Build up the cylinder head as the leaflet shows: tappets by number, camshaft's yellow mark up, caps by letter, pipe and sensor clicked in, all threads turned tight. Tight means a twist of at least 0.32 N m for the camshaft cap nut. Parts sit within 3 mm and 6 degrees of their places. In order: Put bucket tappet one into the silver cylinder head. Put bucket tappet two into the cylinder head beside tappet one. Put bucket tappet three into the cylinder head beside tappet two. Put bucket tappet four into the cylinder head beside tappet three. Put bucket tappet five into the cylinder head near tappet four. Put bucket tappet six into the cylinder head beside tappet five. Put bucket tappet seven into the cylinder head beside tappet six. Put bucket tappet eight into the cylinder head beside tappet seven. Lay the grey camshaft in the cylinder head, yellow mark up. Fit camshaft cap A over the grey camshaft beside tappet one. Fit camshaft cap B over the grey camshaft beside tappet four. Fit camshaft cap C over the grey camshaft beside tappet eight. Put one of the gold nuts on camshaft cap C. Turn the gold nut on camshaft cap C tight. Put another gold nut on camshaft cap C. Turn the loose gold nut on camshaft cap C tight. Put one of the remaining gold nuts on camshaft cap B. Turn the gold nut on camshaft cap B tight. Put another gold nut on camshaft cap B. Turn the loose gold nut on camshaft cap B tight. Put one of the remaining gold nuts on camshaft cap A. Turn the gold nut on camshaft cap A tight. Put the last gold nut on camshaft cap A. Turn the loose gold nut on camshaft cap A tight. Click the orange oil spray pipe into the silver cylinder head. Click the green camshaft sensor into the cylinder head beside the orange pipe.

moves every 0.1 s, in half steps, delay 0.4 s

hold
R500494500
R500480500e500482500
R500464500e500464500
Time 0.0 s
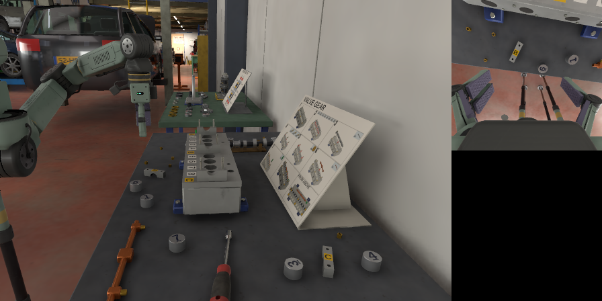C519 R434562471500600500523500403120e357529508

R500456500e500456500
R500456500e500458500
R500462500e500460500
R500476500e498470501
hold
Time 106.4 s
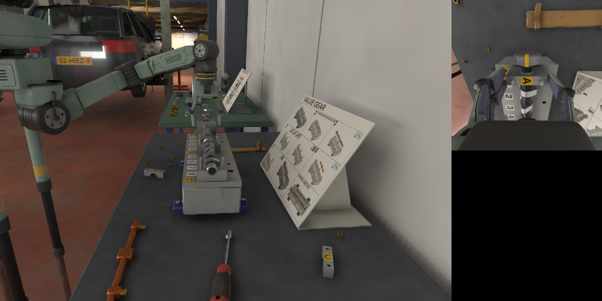C519 R480564516500600500600500509083e401527555

R499476498500502500500
R495450494
R476430481500506500500
R456428464500512500500
R434462447500518500500
R420506434498520501500
R417534433498520501500
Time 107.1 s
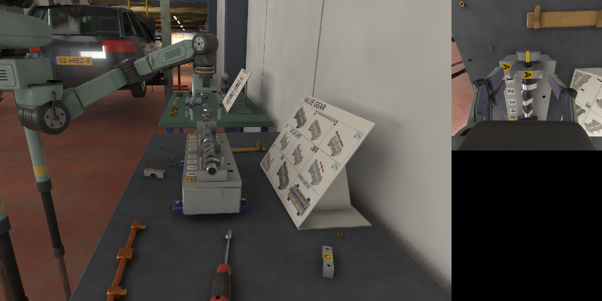C519 R479557515500600500600500508083e402524553

R417546433499522503503
R421554435499520503500
R424562436498520501500
R432574443498518501500
R443586451499514503500
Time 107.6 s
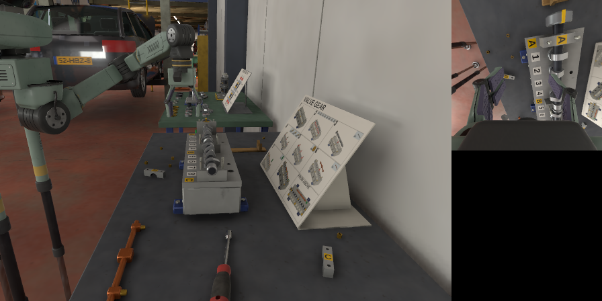C519 R459554499501600500600499490083e395521556

R458596463499510503500
R472596476498508501500
R484580486
R495554494498502501500
R499528498
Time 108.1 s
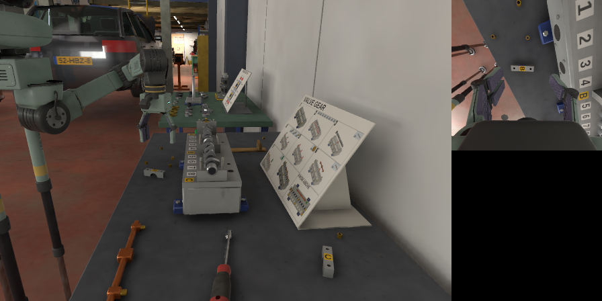C519 R441574484501600501597500475086e394528559

hold
R498502501
hold
R500502500
R500516500
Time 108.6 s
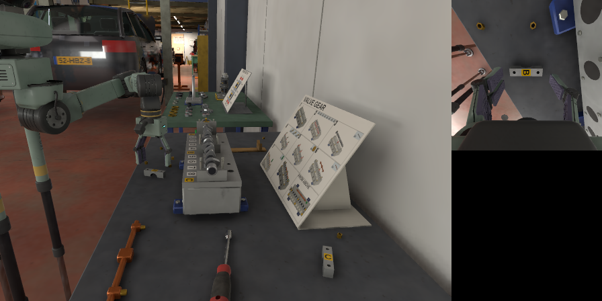C519 R438590481500600500596500471086e396537561

R500532500
R500538500
R500536500
R498520501
hold
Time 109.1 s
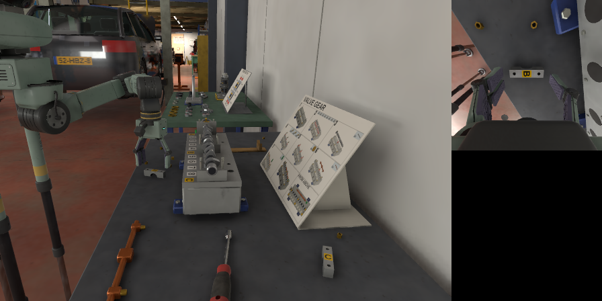C519 R438593481500600500596500471086e396537561

R500500500
R500500500500500500477
hold
hold
hold
hold
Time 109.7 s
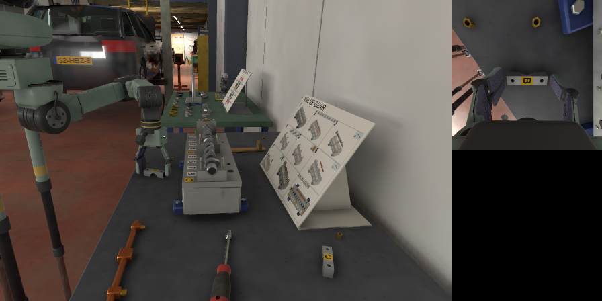C519 R438598481500600500596500472086e396541562

hold
hold
hold
hold
hold
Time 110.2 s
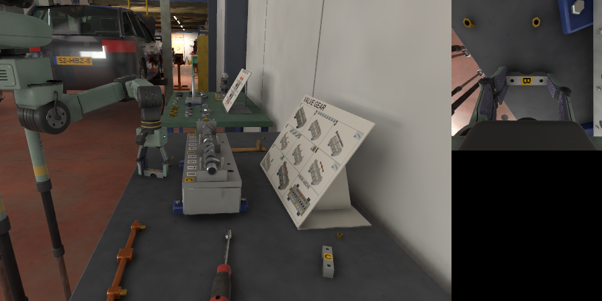C519 R438598481500600500596500471071e396541562

R502470499
R504438498
R508406498500498500500
R515390494500496500500
R527380491500494500500
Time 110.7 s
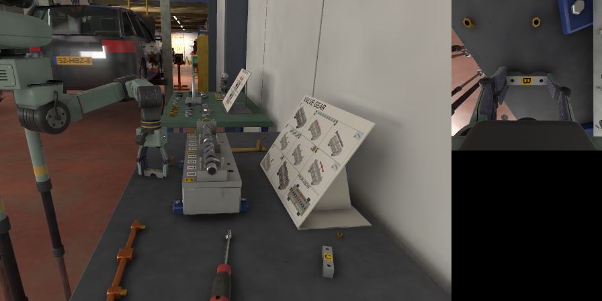C519 R438598481500600500596500472071e396541562

R540384486501490502500
R563398478501486502500
R584416472500482500500
R602442467499476498500
R612470464501472497500
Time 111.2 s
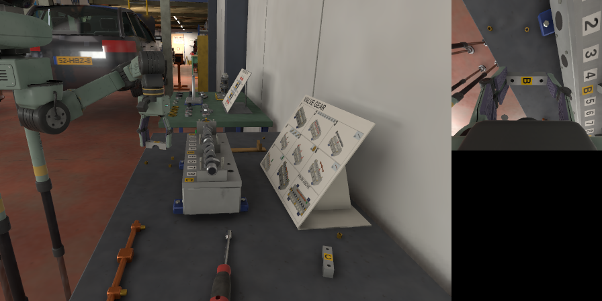C519 R442570480500600500597500475071e397528558

R619484460501472497500
R614492463501474497500
R582508475501480497500
R551522485500488496500
R526520493
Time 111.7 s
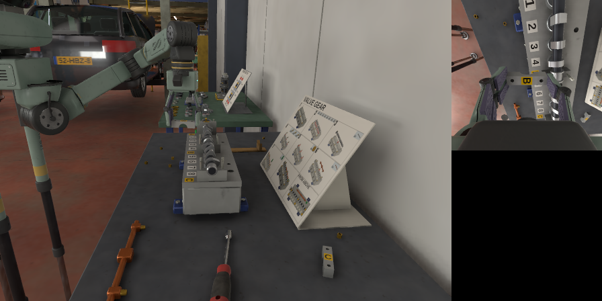C519 R468553471499600500600501496071e411516541

hold
hold
hold
R500512500
R500522500
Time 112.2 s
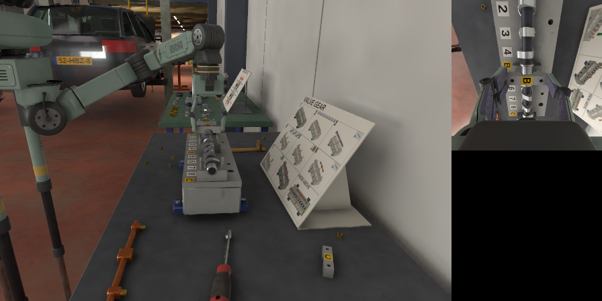C519 R484555466500600500600500509071e422516528

R500528500
R500528500
R500528500
R500524500
R500514500
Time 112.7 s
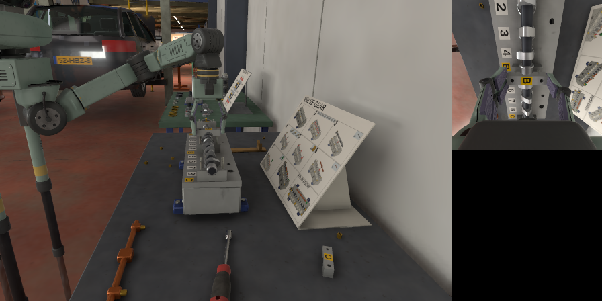C519 R484558466500600500600500509071e422517529

R500504500
hold
hold
R500500500501500502512
hold
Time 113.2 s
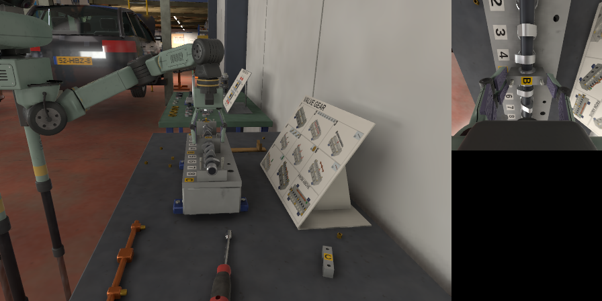C519 R484564466500600500600500509071e422520530

hold
hold
hold
hold
hold
hold
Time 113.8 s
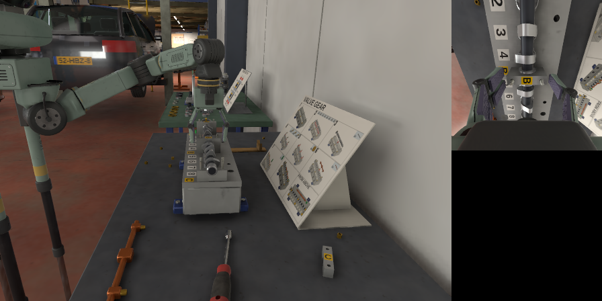C519 R484564466500600500600500509083e423520530

R501474502
R506448508
R517436527
R529440546
R529474546
R519508533
R509516518
hold
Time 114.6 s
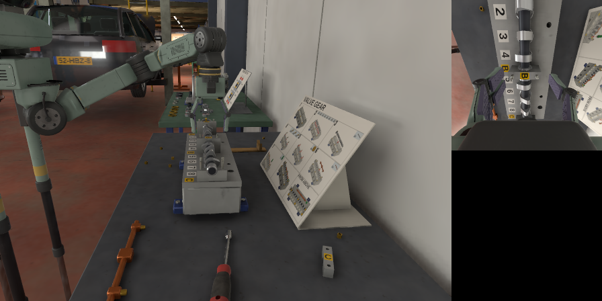C519 R486555469500600500600500509083e422516528

hold
hold
hold
B501498500
B502495500
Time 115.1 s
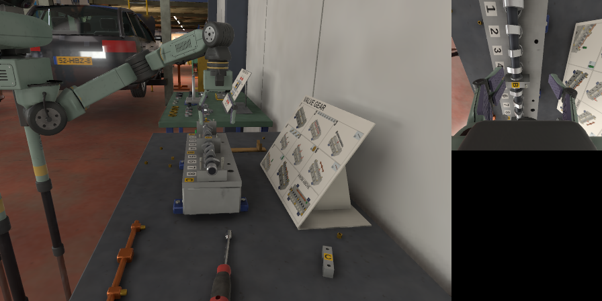C519 R490553476500600500600500509083e421517529

B503491500
B505487500
B507484500
R502502499 B508480500
B509477499
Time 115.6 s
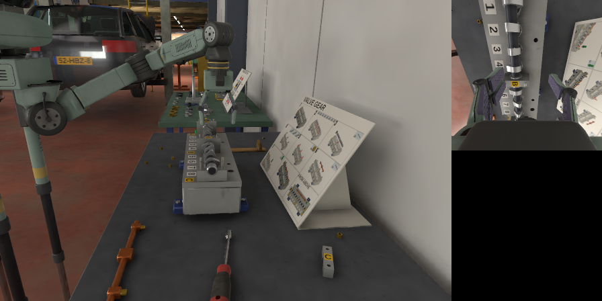C519 R491553475500600500600500509083e422517528

B510474499
B511471500
B512468500
B513466499
B515463499
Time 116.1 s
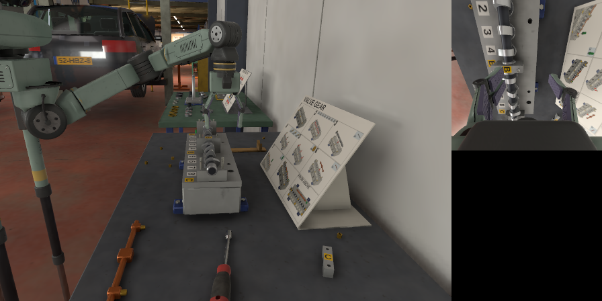C519 R496553464500600500600500508083e426517519

B515462500
B516460500
B516459500
B517457499
B517456499
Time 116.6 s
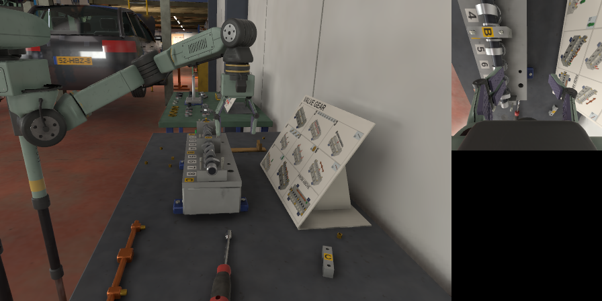C519 R505553446500600500600500508083e435517501

B517457499
B517457500
B517457500
B516457499
B517457499
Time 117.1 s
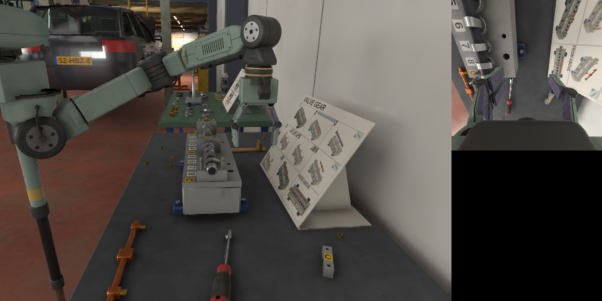C519 R516553423500600500600500508083e446517478

B516459500
B516460500
B515462499
B514463499
B513466500
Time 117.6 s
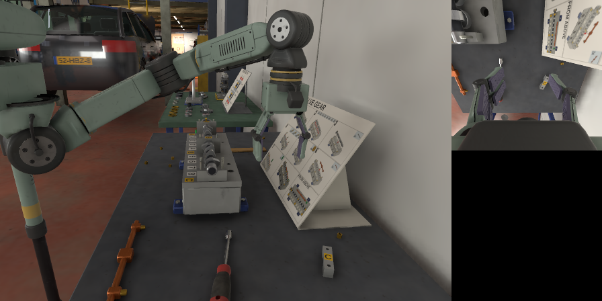C519 R527553399500600500600500508083e458517455

B512469500
B512471500
B510474499
B509478499
B508481500
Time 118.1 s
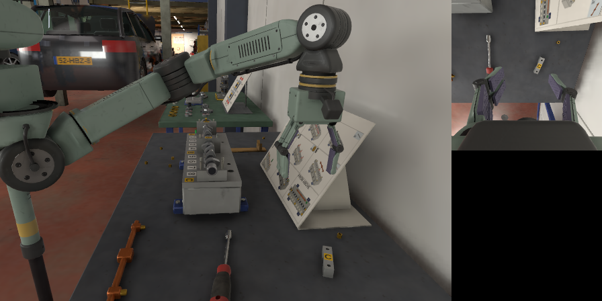C519 R537553380500600500600500508083e467517435

B506484500
R500500500 B505487500
B503491500
B502495500
hold
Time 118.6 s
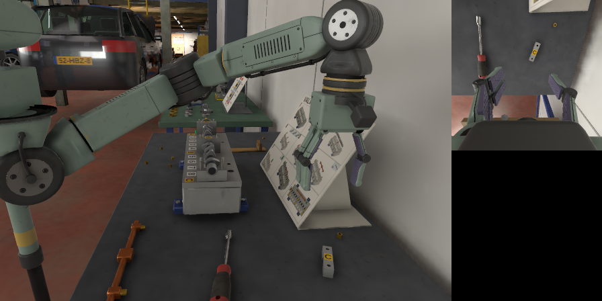C519 R543553367500600500600500508083e474517421

hold
R505506509500468500500
R509514518500436500500
R512520523500424500500
R511526521500424500503
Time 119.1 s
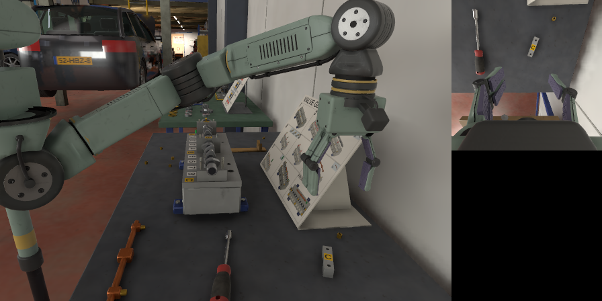C519 R544553364500600500600500508083e476517417

R510536519500424500500
R510550519499426498500
R511572521499428498500
R509588518500436500500
R506596512500452500500
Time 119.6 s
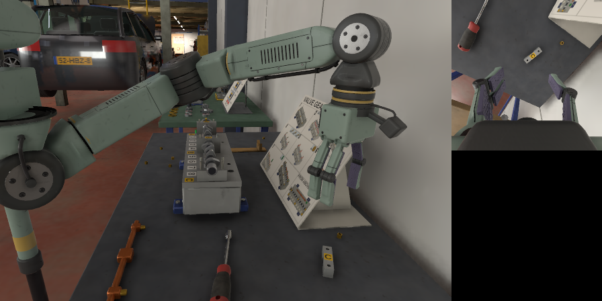C519 R547558369499600500578500563085e475516419

R504590507500472500500
R500574504500486500500
R501550502
R500526500
R500508500500500500500
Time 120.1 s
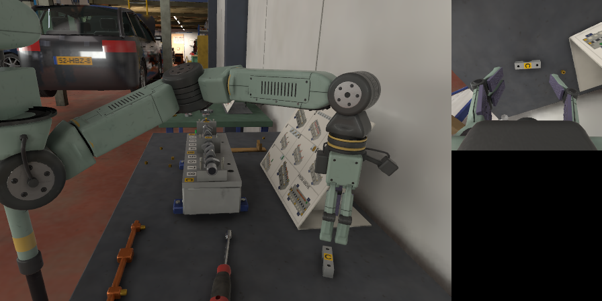C519 R549581373500600500531500595086e474522423

R500500500
hold
hold
hold
R500516500
R502534499
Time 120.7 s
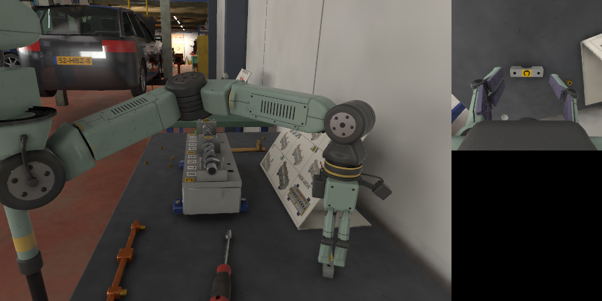C519 R549590374500600500527500596086e475527425

R502540499499498498500
R500534500
R498520501500500500500
hold
hold
R500498500500500500477
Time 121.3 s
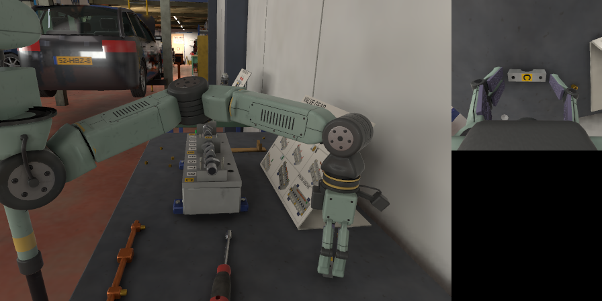C519 R550597373500600500526500597086e476530426

hold
hold
hold
hold
hold
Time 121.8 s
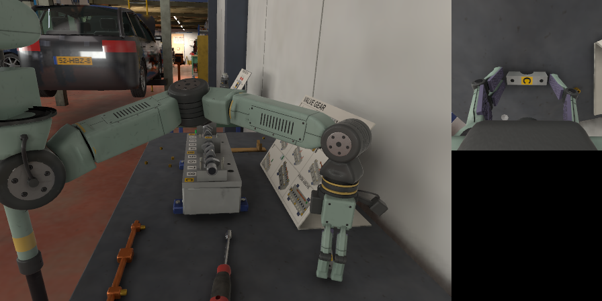C519 R549598373500600500526500596082e476531426

hold
hold
hold
hold
R501476502
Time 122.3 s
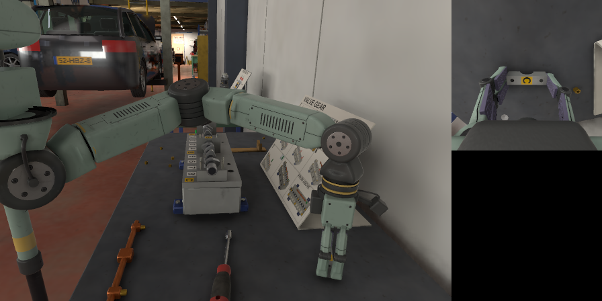C519 R549598373500600500526500596071e476531426

R497446504500502500500
R489418508500506500500
R478402514500512500500
R463400524500522500500e465462520
R451408535501528502500e461484534
R436420545501536502500e450490547
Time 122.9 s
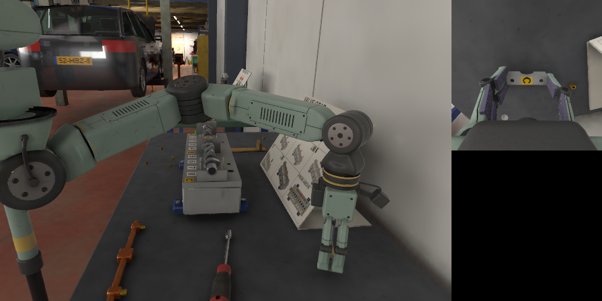C519 R549593374500600500527500596071e475528426

R424436553501544502500
R416452560501548502500
R409464563499552503500
R409474563499552503500e413504554
R408478566501554502500e409504550
